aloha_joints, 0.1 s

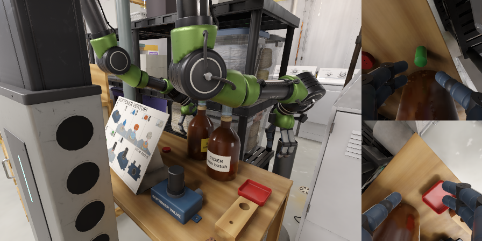R joints 35 -3 91 39 -81 98, 431 -379 149, 0 0 -100, -73 -68 0, 59, tips 0 -38 145, 12 37 146, -12 37 146. L joints -11 13 60 41 -49 134, 521 47 82, -17 -19 -97, 75 -66 0, 39, tips 0 29 145, 12 -28 147, -12 -28 147. Torso joints 814. Base. Camera -255 -447 453, 77 55 -32, 58 -81 1
[-0.193, 0.219, 1.043, 0.719, -0.853, 2.332, 0.31, 0.000, 0.029, 0.145, 0.012, -0.028, 0.147, -0.012, -0.028, 0.147, 0.602, -0.046, 1.590, 0.687, -1.411, 1.717, 0.46, 0.000, -0.038, 0.145, 0.012, 0.037, 0.146, -0.012, 0.037, 0.146, 0.814, 0.000, 0.000, 0.000]

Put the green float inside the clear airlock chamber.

[-0.194, 0.225, 1.020, 0.729, -0.839, 2.317, 0.31, 0.000, 0.029, 0.145, 0.012, -0.028, 0.147, -0.012, -0.028, 0.147, 0.601, -0.045, 1.590, 0.687, -1.410, 1.718, 0.47, 0.000, -0.038, 0.145, 0.012, 0.037, 0.147, -0.012, 0.038, 0.146, 0.814, 0.000, 0.000, 0.000]
